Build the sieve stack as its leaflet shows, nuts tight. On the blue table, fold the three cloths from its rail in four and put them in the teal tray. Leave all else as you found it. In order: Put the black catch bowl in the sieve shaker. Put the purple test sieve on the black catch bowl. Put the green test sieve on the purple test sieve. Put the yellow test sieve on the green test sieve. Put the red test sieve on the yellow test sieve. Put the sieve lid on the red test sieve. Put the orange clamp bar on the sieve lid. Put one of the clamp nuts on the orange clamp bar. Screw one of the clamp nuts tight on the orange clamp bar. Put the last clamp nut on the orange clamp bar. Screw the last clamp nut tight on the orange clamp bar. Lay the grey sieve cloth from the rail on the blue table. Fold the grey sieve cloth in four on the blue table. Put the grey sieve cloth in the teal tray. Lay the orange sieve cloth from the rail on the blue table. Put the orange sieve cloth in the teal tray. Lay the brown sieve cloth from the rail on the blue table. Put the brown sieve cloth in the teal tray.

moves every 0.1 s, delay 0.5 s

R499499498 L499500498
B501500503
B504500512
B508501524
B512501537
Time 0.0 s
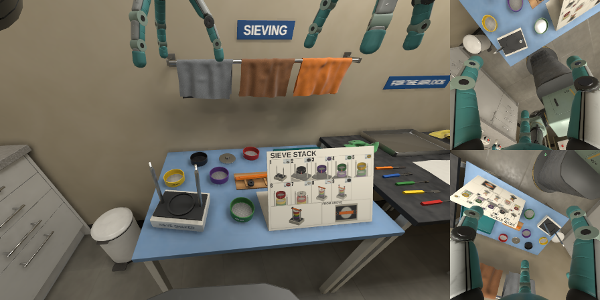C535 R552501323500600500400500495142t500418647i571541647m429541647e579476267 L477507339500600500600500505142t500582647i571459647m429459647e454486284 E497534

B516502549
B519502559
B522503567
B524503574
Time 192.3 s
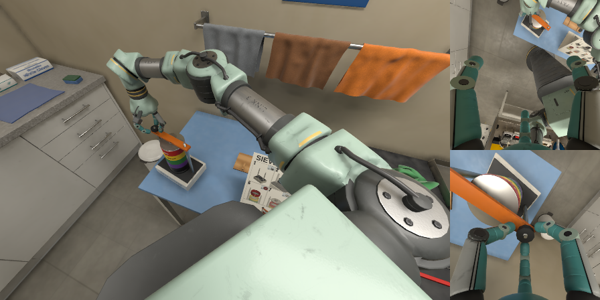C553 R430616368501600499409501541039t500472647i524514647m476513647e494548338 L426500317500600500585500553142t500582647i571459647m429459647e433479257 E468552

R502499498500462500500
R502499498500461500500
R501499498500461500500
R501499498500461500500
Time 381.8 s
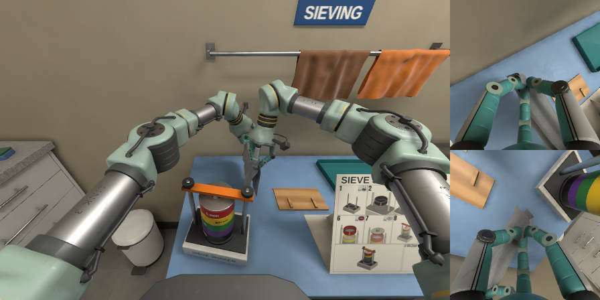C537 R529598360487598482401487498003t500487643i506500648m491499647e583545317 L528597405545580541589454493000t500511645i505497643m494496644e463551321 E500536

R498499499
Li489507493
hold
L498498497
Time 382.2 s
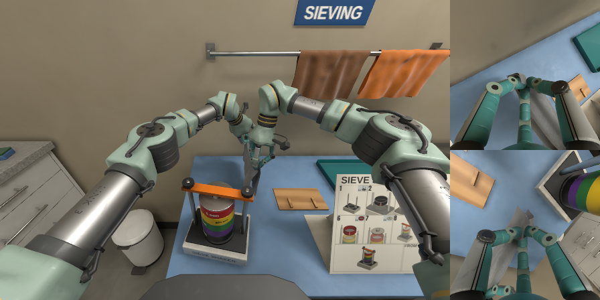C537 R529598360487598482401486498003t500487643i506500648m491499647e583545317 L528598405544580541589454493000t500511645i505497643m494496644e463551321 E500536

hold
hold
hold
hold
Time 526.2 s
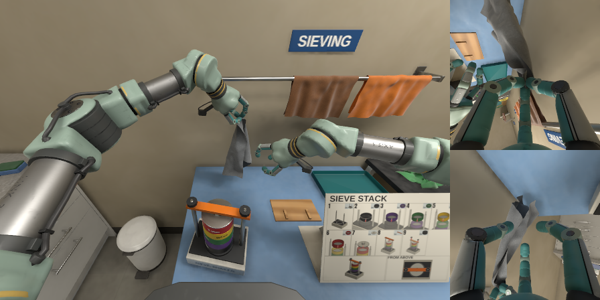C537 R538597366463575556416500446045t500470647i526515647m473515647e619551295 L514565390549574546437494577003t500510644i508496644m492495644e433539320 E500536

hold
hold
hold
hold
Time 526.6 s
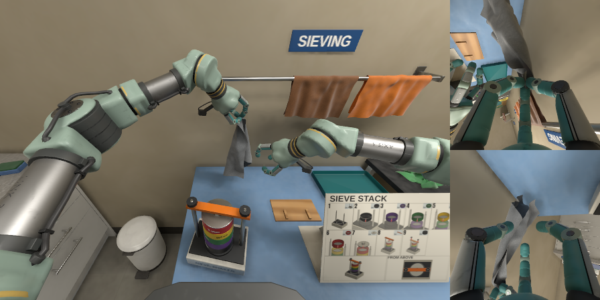C537 R538597366463575556416500446045t500470647i526515647m473515647e619551295 L514565390549574546437494577003t500510644i508496644m492495644e433539320 E500536

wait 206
R496500500501499501500 L498496498
R494501502502497502500t500499500i501500500 L497493498
R492503505503494503500 L496489499
R491504507504493503500i501501500m499501500 L495486499
R489504508505492504500 L495485499
R488505508505491504500t500499500i501501500 L495484498
R488505508505491504500 L495484498
R488505508505491504500t500499500m499501500 L495484498
R488504508505491504500t500499500i501500500 L495485498
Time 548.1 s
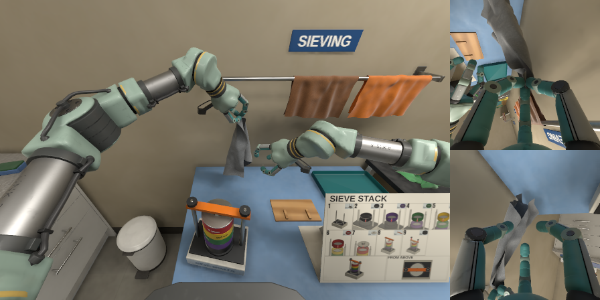C537 R537598367459572556419499442046t500469647i527515647m473515647e619553296 L514563390549574546437494577003t500510644i508496644m492495644e433537319 E500536

R488505508504491505500t500499500i501501500m499501500 L495485498
R488504508504491505500t500499500m499500500 L495485498
R489505508504492504500t500499500i501501500m499500500 L495484499
R489504509505492504500e492508507 L495484499
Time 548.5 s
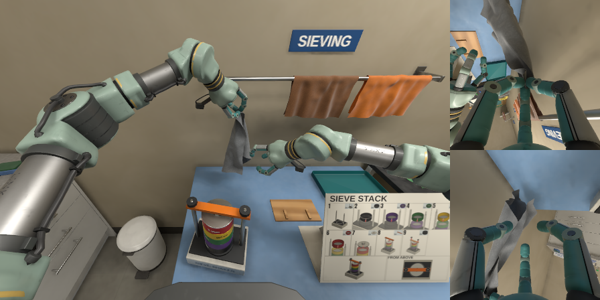C537 R533600371450567555425499434048t500468647i528516647m472516647e618557296 L512558390549574546437494577003t500510644i508496644m492495644e433534319 E500536

R489505508505492504500t500499500i501500500 L495484498
R489504508505492504500 L495486498
R490503506504493504500 L496488498
R492502505503495503500 L496490498
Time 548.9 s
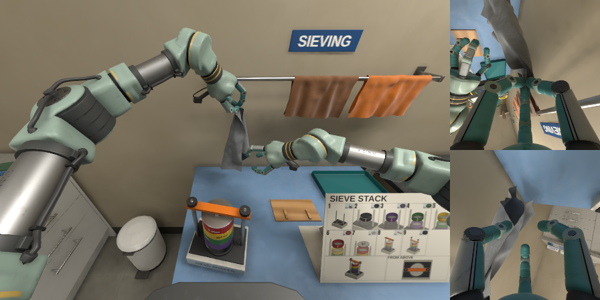C537 R529602374441562552433498426050t500467647i529517647m471517647e617561298 L511553390549574546437494577003t500510644i508496644m492495644e433531318 E500536

R494501503502497502500 L497492498
R496500501502498501500
hold
hold
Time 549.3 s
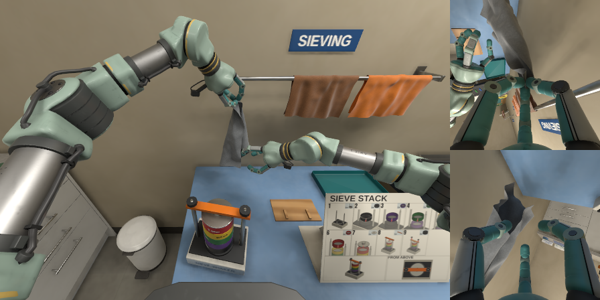C537 R525604377433556549440500420052t500466647i529517647m471517647e615564299 L510548391549574546437494578003t500510644i508496644m492495644e433528317 E500536

hold
hold
hold
hold
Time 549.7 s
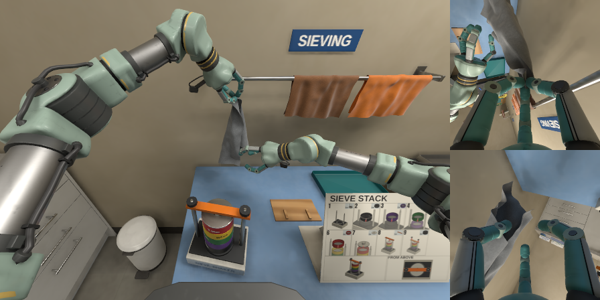C537 R524605379430553548444500417052t500466647i529517647m471517647e614566300 L509546391549574546437494577003t500510644i508496644m492495644e434527317 E500536

hold
hold
hold
hold
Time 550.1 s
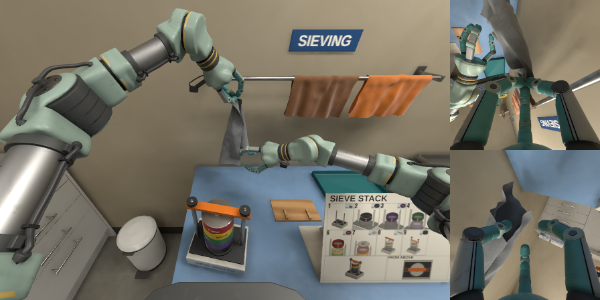C537 R524605379430553548444500417052t500466647i529517647m471517647e614566300 L509546391549574546437494577003t500510644i508496644m492495644e434527317 E500536

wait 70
R496500500
R494502501
R490505503
R488507505
R486508506499500500500
R485508507t500501500i499499500m501499500
R485507507t500505499i494497498m506497498
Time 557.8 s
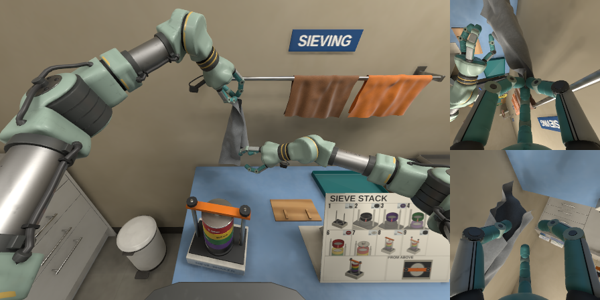C537 R523605379430553548444500417052t500466647i529517647m471517647e613567300 L509546391549574546437494577003t500510644i508496644m492495644e434527317 E500536

R485505507t500503500i497499500m502499500
R486503506t500504499i494497498m506497498
R487502505t500501501i500500501m500500501
R490501504t500504499i496497499m505497499
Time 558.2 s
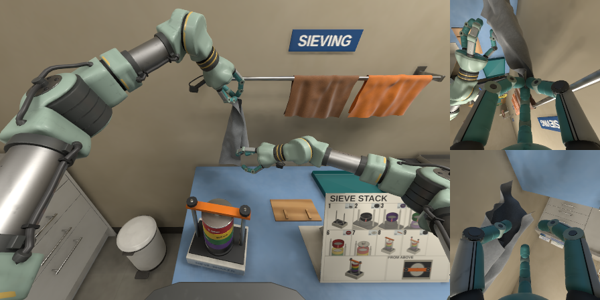C537 R519608381430553548444500417052t500466647i529517647m471517647e609568303 L509546391549574546437494577003t500510644i508496644m492495644e434527317 E500536

R492500502t500499500i502501501m498501501
R495499501t500499500
hold
hold
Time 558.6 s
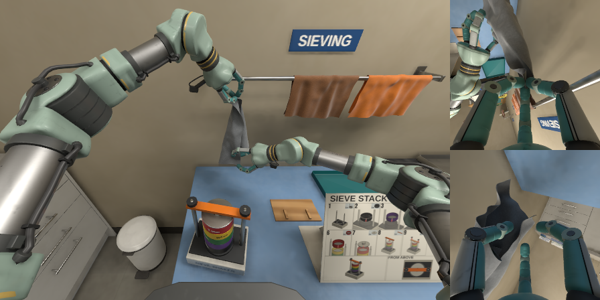C537 R515610384430553547444499417042t500470646i524514646m476514646e605570306 L509546390549574546437494577003t500510644i508496644m492495644e434527317 E500536

hold
hold
hold
hold
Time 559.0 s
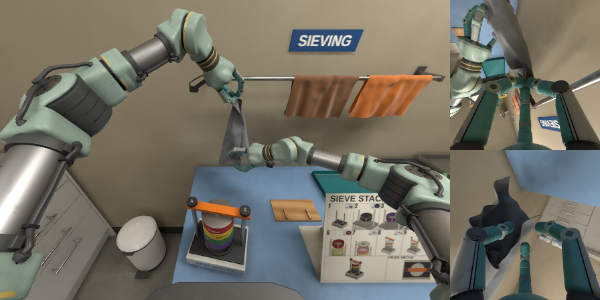C537 R513611386430553547444500417043t500470646i525515646m475515646e603570307 L509546390549574546437494577003t500510644i508496644m492495644e434527317 E500536

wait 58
Rt500502500i498499500m502499500
Ri497498499m503498499
Rt500501500i499499500m501499500
Rt500502499i497498499m503498499
Rt500501500i500500501m501500500
Ri499500500m501499500
Rt500504499i495497498m505497498
Rt500500501i499500500m499500500
Rt500503499i495497499m504498499
Rt500500501i501501502m499501502
Rt500502500i498499500m502499500
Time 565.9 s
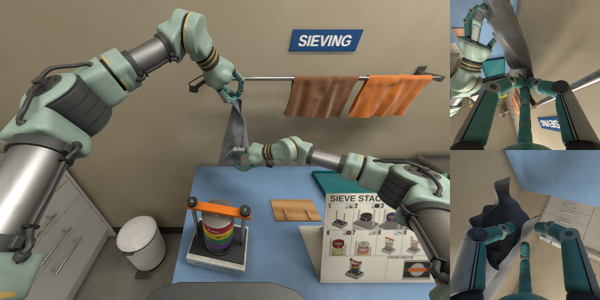C537 R512611386430553547444500417038t500473646i524514646m477513646e603570307 L509546390549574546437494577003t500510644i508496644m492495644e434527317 E500536

Rt500500501i501501501m499501501
Rt500502500i498499500m501499500
Ri498498499m502499499
Ri499499500m501500500
Rt500502499i497498499m503499499
Rt500501500i500500501m500500501
Ri500500501
Rt500504499i496498498m504497498
Rt500501500i499500500m501499500
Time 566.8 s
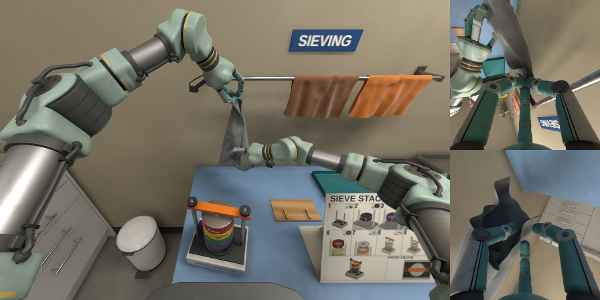C537 R512611386430553547444500417027t500478646i518510646m481511646e603570307 L509546390549574546437494577003t500510644i508496644m492495644e434527317 E500536

Rt500503499i495497498m505497498
Rt500499501i501500501m499501501
Rt500501500i498499500m501499500
Rt500499501i501501501m499501501
Rt500502499i498499499m502499499
Rt500500501i500500501m500500501
Rt500501500i499499500m501500500
Rt500505499i494496498m505497498
Rt500501500i500500501m500500501
Rt500503499i496498498m504498499
Rt500500501i501501501m498501501
Ri499500500m500499500
Rt500503499i496497498m504497498
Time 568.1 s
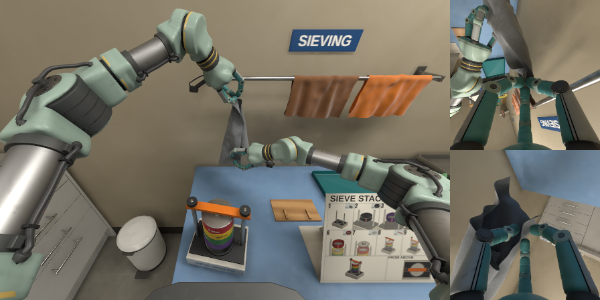C537 R512611386430553547444500417020t500481646i515508646m484509646e603570307 L509546390549574546437494577003t500510644i508496644m492495644e434527317 E500536

Rt500503500i499500501m502499501
Rt500503499i497498499m503499499
Rt500500501i502501502m498501502
Rt500501499i498499499m502499499
Rt500505498i493496497m507496497
Rt500510495i488493493m512493493
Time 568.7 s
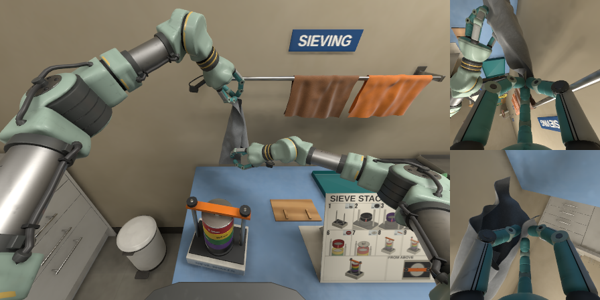C537 R512611386430553547444500417011t500485646i510506645m488507645e603570307 L509546390549574546437494577003t500510644i508496644m492495644e434527317 E500536

hold
Rt500507497i492495495m508495495
hold
hold
hold
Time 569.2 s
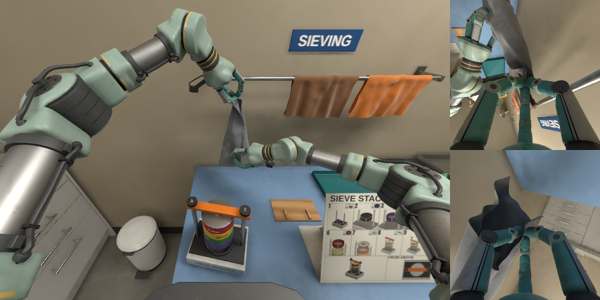C537 R512611386430553547444500417001t500490644i506504644m493504644e603570307 L509546390549574546437494577003t500510644i508496644m492495644e434527317 E500536

hold
hold
hold
hold
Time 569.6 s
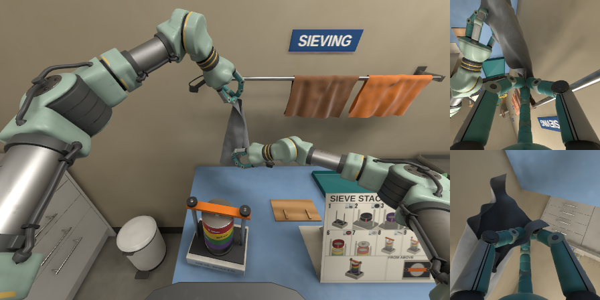C537 R512611386430553547444500417000t500490644i505504644m494504643e603570307 L509546390549574546437494577003t500510644i508496644m492495644e434527317 E500536

hold
hold
hold
hold
hold
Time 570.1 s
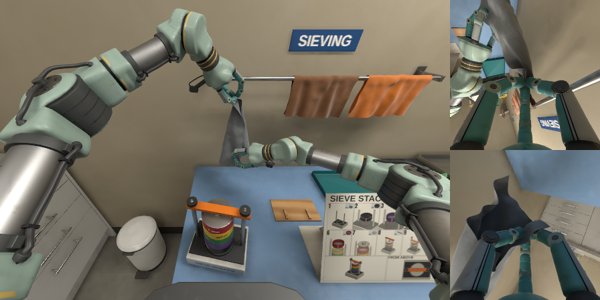C537 R512611386430553547444500417000t500490644i505504644m494504643e603570307 L509546390549574546437494577003t500510644i508496644m492495644e434527317 E500536

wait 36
R501498496499500499500 L498500500499499499500
R504498494498501498500 L496501501499497498500
R508498491497501498500 L495503503498495497500
R511498490496502497500 L494505504497493496500
R515497487495502497500 L493507506496491496500
R517496485494503496500 L492509508495490495500
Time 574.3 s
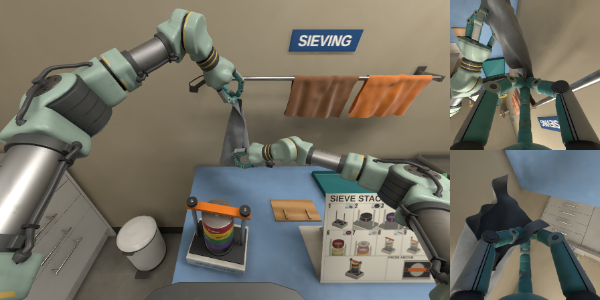C537 R513611386430553547444499417000t500490645i505504644m494504643e603570307 L509546391549574546437494577003t500510644i508496644m492495644e434527317 E500536

R517495484493503496500 L491511509495489494500
R516495484493503495500 L491513509494489494500
R515494485493503495500 L491513509494489494500
R514493485493503495500 L492513510494489494500
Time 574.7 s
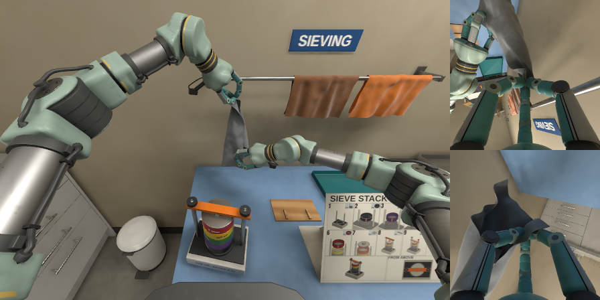C537 R516611383432557546442497418000t500490645i505504644m494504643e606567306 L508548393548574547431499573003t500510644i508496644m492495644e433529317 E500536

R512493485492503495500e505483497 L493514509495488494500
R511493485492503495500 L494515509495488494500
R508493486492503496500 L494515509495488494500
R506493486492503496500 L494515510494489494500
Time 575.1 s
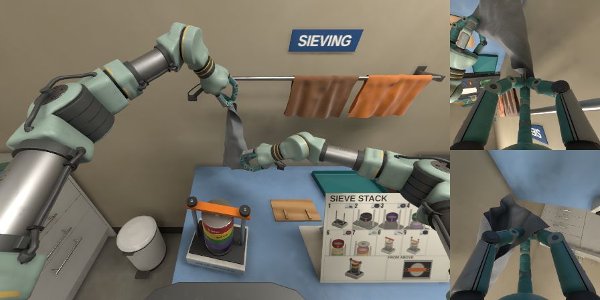C537 R523610378437564544439494421000t500490645i505504643m493504643e610563303 L505553396547574548423509563003t500510644i508496644m492495644e433532318 E500536

R504492486491504494500 L495516510495489493500
R503490486490505493500 L495517510496489493500
R501488485490505492500 L496518510497489493500
R500487485489505492500 L495518510497489493500
